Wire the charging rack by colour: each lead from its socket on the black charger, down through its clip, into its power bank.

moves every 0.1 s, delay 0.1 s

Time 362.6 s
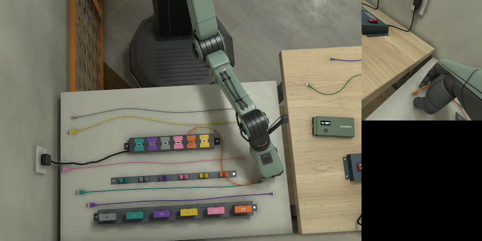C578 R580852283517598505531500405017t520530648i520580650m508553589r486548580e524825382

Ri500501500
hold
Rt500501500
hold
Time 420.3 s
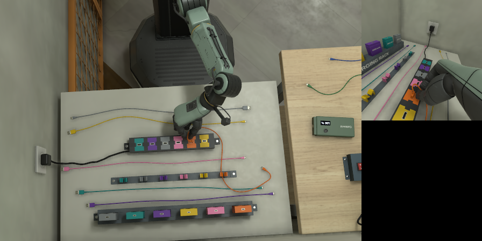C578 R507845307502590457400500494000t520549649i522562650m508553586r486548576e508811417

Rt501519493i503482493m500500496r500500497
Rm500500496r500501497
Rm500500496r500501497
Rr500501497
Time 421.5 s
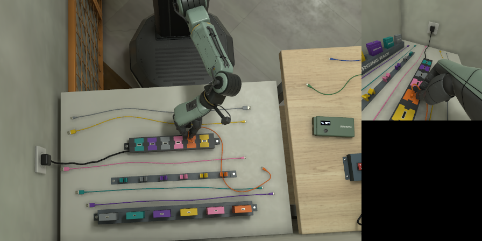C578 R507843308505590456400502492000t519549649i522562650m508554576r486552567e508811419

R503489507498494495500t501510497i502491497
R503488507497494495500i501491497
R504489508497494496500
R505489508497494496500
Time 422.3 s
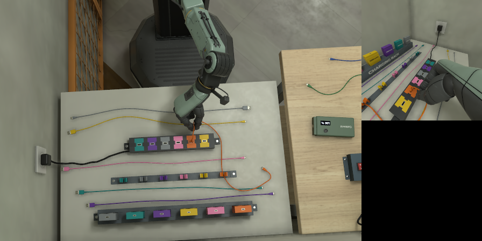C578 R513835314522586455404510473000t520549649i522563650m508554576r486552568e504812430

R513491508500492501500t501512496i502487496
R513491509500491501500t501513496i503485495
R513490510500491501500t501514495i503482494
R513488510500491501500t501514495i503479493
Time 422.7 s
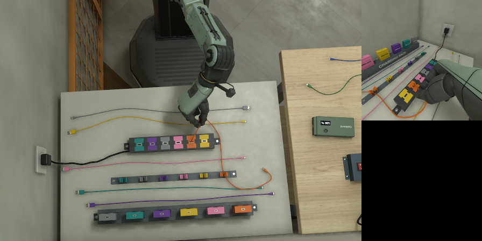C578 R518832317527587459409509460000t520554648i523567652m508554576r486552568e503812433

R514488511500491501500t501514494i503476491
R515487512500491501500m500500499
R515487512500492501500
R515485512499492500500
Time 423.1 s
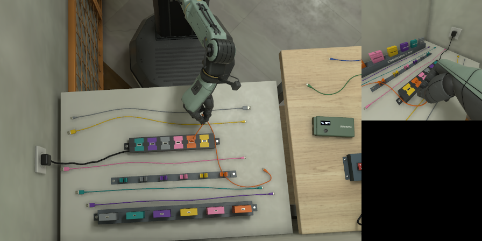C578 R523830319530589464414509450000t519558646i521571652m508554576r486552568e503812434

R515485513498493500500
R514486512498495500500r500500499
hold
R502497504t502514495
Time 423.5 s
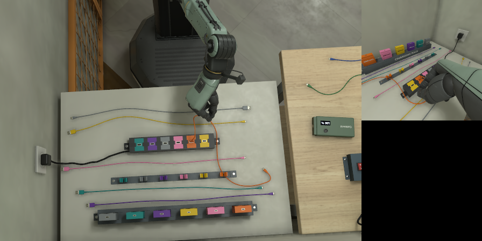C578 R527825323533588465418508444000t519554648i523565651m508554575r486552567e502811435

R498501498
hold
R499500499t500501500i500494498m500499505r500498504
Rt501500500m500499508r500497507
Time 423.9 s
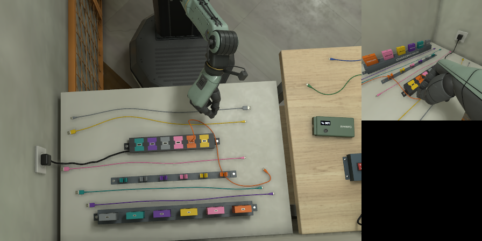C578 R527826323532588465418508444000t519553648i523565651m508554575r486552567e502812435

Rt500499500i500495499m500499509r500497508
R500501500t501504498i502489497m500501499r500501499
Rt501502499i502493498m500500497r500501497
Rt501502499m500500497r500501498
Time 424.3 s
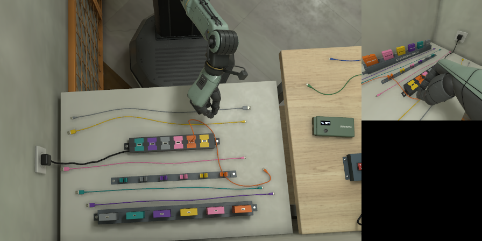C578 R527826323532588465418508444000t519551648i522565651m508553580r486550571e502812435

Rt501501499i501496499m500500501
Ri500498499m500500503r500499503
Rt500503499i500498499m500500504r500499503
Ri500497499m500500502
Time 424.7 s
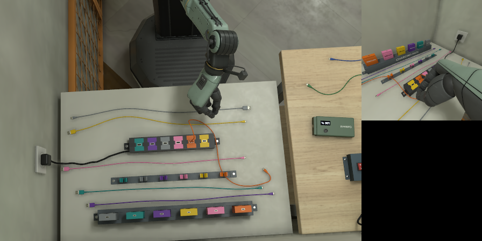C578 R527826323532588465418508444000t519549648i523563651m508553582r486550573e502812435

hold
Rt500503499i500499500
Rm500500501
Rm500499500
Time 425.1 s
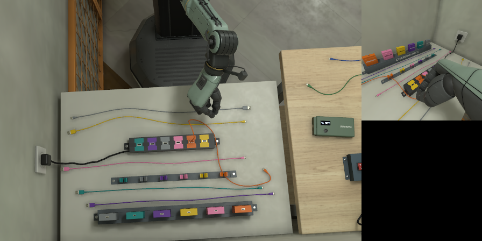C578 R527826323532588465418508444000t519548648i523563651m508553583r486549574e502812435

hold
Rt500501499i501500500m500500499
Rt500490502i499515503m500500501
Rt499471504i497538503m500500503r500500501
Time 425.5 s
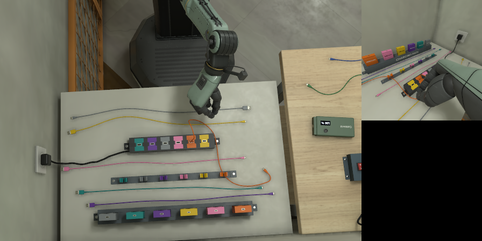C578 R527826323532588465418508444000t519549648i523564651m508552583r486549574e502812435

Rt500451502i497552499m500500505r500499503
Rt501451498i498546495m500500505r500499505
Rt501463495i499528494
Rt501481496r500500503
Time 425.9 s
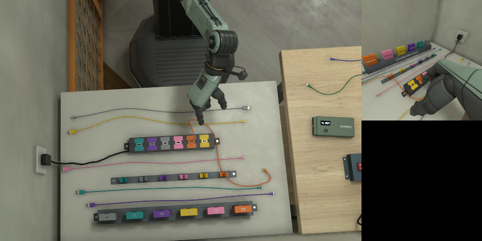C578 R527826323532588465418508444074t519494649i520622649m508552589r487548579e502812435

hold
hold
hold
R501501497501500501500t500507502i500498501
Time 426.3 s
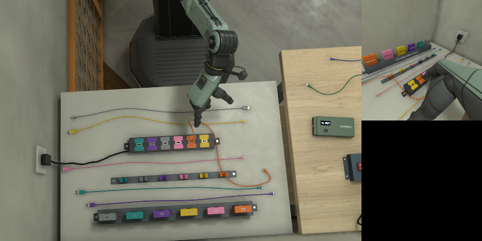C578 R527826323532588465418508444082t519486647i520623649m508552589r486548580e502812435

R501503494502501502500t500511502i500494501
R502506490504501503500t500514502i500491501
R503508487505501505500t500513500i500490500
R503509485506502506500t500510500i500490500
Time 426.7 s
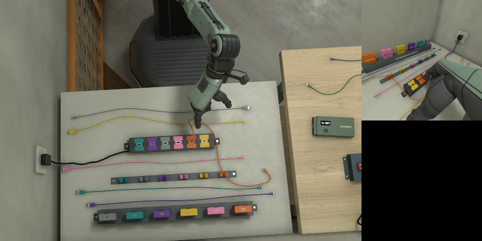C578 R528828320529591469417507445066t520499649i520615650m508552589r486548580e505812428

R504510484507502505500t500509500i500490500
R504509484507502505500t500508498i500490496
R503509484507502505500t500509492i500489491
R503509485507502506500t501510486i501490486
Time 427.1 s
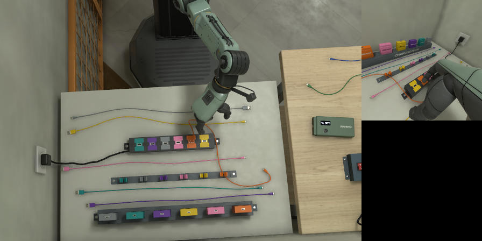C578 R529832313520595478415506448047t520511648i520601648m508552589r486548580e510810416

R503508485507502506500t502510482i502491484
R504508484508502506500i502491489
R504509484508501506500t501507493i502491495
R504509484507501505500t500508498i501490499
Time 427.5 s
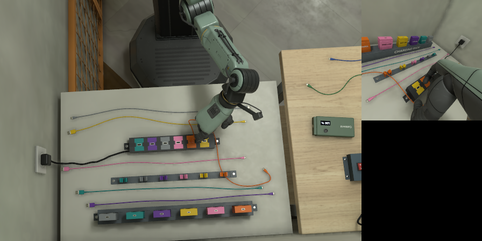C578 R530836307511599489413504451029t522522630i522588631m508552589r486548580e516807404

R503509484506501506500t500510499i501489500
R503509483506501506500i500495500
R504509484507501506500t501505500i501495500
R503508486508502505500t500506500
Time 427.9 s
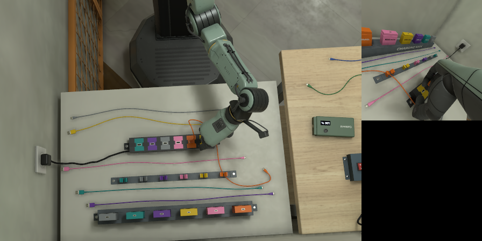C578 R531841299501600501412501453013t522533629i523577631m508552589r486548580e521803393

R503507488508502505500t500496500i500497499r500500499
R503505489507502505500t500500499i500495498m500500498r500500497
R503502492507503504500t500499500i499500500m499500500r501500500
R503500494507503504500t500503500i500501500m500500501r500500501
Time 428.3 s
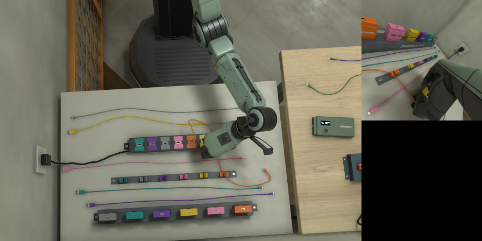C578 R532844295494599512410500456011t522533628i524573630m508552588r487548578e526796382

R502500494507502504500t500503500i500502501
R502502496506502503500t500503499i500497499m500500499r500500499
R501504498504502502500t500501500i500500501m500501500r500500501
R501506499502501501500t500501500i500499500r499500500
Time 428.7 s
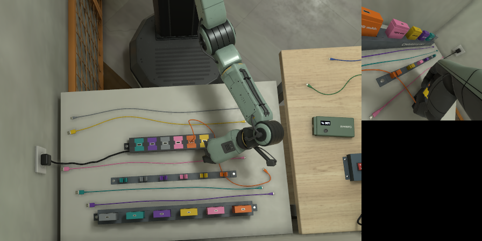C578 R533845293490597523408499460007t522537628i524573630m508552589r487548579e529791375

R501508500i500502501m500500501r500500501
R500509500i500501500
R499509500
R500507500
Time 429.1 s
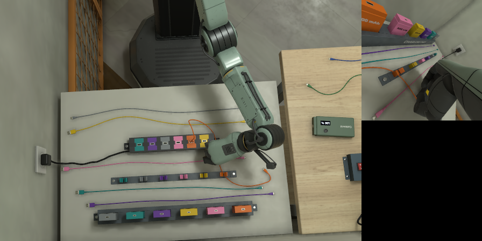C578 R533848293489597523408499460007t522537628i524575631m508552590r487548580e530791374

R500504500
R500501500500500500500
hold
hold
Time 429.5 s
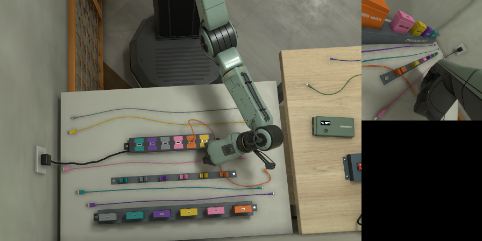C578 R533849293489597523408499460007t522537628i524575631m508552590r487548580e530790374

R500505500500501500500
R500510500501502500500
R499512499501503500500
R499512499
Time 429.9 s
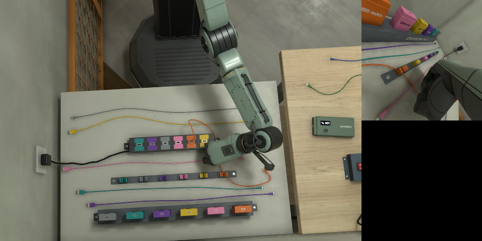C578 R532854293490596525407500463007t522537628i524575631m508552590r487548580e530789373

R500511500
R501509500
R501506500
R500504500
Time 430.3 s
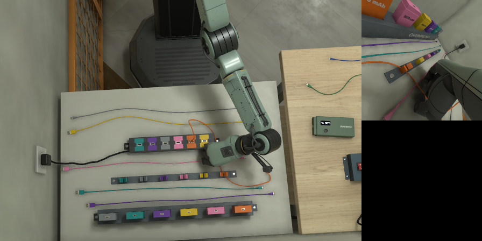C578 R533857293490596524407500464007t522537628i524575630m508552590r487548580e530788372

hold
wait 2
Rt500503500i500498501
Rt500504500i500497501
Rt500504500i500496501
